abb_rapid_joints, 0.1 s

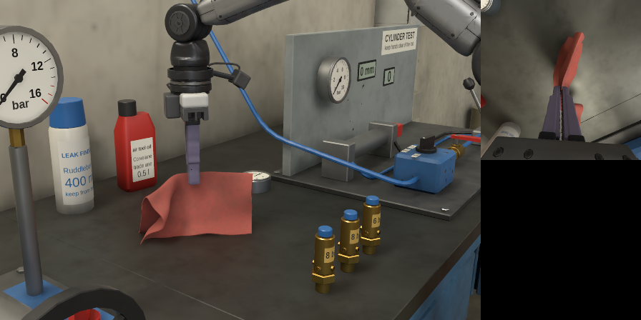R joints -15 33 11 66 0 70 -37, 516 137 93, 0 0 -100, -79 61 0, 2. Camera -49 746 361, 59 -76 -28, -79 -61 0
MoveAbsJ [-14.8,33.5,10.9,66.0,0.1,69.6,-37.3], vmax, fine, tool0;
g_MoveTo 2.3;

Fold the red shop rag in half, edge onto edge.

MoveAbsJ [-12.1,38.1,9.9,61.4,-0.1,70.6,-39.9], vmax, fine, tool0;
g_MoveTo 3.5;
